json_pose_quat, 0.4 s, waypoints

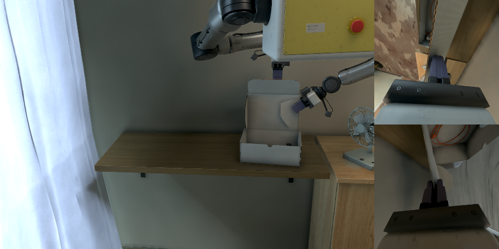R 398 -73 201, 18 77 -61, -98 22 -2, 7. L 404 9 329, -22 5 -97, 94 -25 -23, 0. Base. Camera -1088 414 683, 94 -1 -34, -2 -100 -4
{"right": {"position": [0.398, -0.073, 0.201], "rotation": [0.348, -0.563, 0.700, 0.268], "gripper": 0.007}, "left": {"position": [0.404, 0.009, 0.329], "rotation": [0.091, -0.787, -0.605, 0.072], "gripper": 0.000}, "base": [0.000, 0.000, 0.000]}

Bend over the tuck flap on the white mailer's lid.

{"right": {"position": [0.399, -0.073, 0.203], "rotation": [0.349, -0.557, 0.703, 0.272], "gripper": 0.000}, "left": {"position": [0.373, 0.018, 0.284], "rotation": [0.096, -0.787, -0.605, 0.076]}}
